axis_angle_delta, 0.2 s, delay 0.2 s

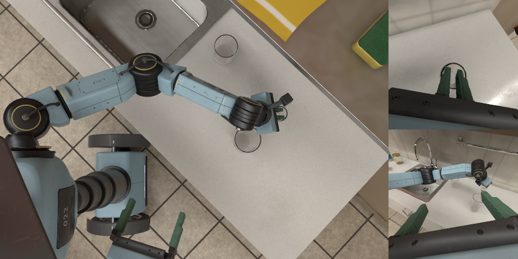R 343 26 414, 31 85 -42, 94 -22 25, 110. L 689 271 173, 62 9 -78, 15 -99 0, 12. Camera 429 147 1112, 0 8 -100, 100 -1 0

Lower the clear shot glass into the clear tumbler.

right position: 0.0 0.0 0.0
left position: -4.9 9.2 0.0; rotation: 0.00 0.09 1.00 9.6; gripper: 1.6
